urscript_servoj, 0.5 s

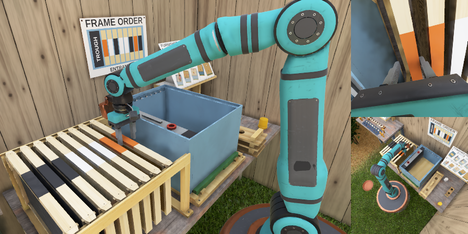R joints -13 5 110 0 65 20, 662 135 266, 0 0 -100, 14 99 0, 51. Base. Camera 94 645 716, 50 -75 -44, -83 -55 -1
servoj([-0.2204, 0.0836, 1.9153, 0.0019, 1.1355, 0.3572])
rq_move(138)
set_base([0.000, 0.000, 0.0000])

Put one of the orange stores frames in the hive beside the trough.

servoj([-0.2376, 0.0946, 1.9112, -0.0064, 1.1358, 0.3776])
rq_move(139)
set_base([0.000, 0.000, 0.0001])
